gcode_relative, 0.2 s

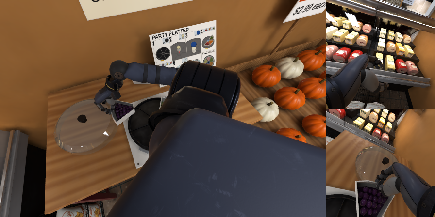R 432 -272 978, -10 9 -99, 84 54 -3, 0, tips 16 38 123, 25 48 124, 7 51 123, -11 43 56, -22 41 51. L 498 371 1046, 70 -33 -64, -42 -91 0, 52, tips 15 -13 124, 24 -80 125, 6 -80 125, -10 -40 66, -22 -39 60. Base. Head -68 58. Camera 76 -63 1530, 20 -48 -85, -92 -38 0

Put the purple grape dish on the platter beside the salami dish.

T1 G91 G1 X-47.5 Y21.2 Z0.1 A0.7 B-0.5 C12.2 S0.0
T2 G91 G1 X0.0 Y0.0 Z0.0 A0.0 B0.0 C0.0 S52.1
